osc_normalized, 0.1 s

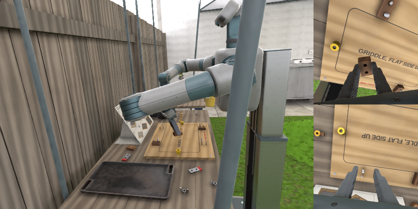R 447 -297 934, 0 0 -100, 0 100 0, 42. L 355 -54 892, -32 -19 -93, 49 -87 1, 31. Base. Camera 253 1014 1372, 19 -94 -27, -98 -18 -8

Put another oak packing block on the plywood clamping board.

[0.000, 0.000, 0.000, 0.000, 0.000, 0.000, 0.35, -0.169, -0.011, -0.004, -0.013, 0.005, -0.140, 0.64, 0.000, 0.000, 0.000]
